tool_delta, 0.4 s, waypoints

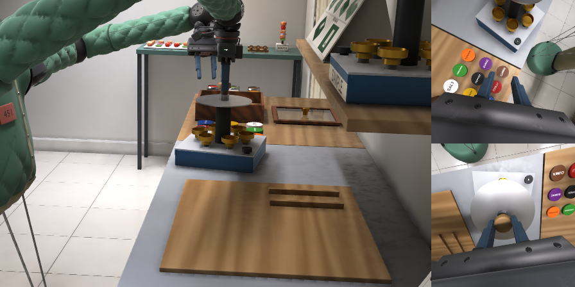R 36 328 1770, -1 100 1, -1 -1 100, 34. L -18 349 2045, 9 88 -47, -98 -1 -19, 37. Base. Camera 547, 1 27 96, 100 -3 0

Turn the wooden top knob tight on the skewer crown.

R501499501501500558489 L500500500 B500500500
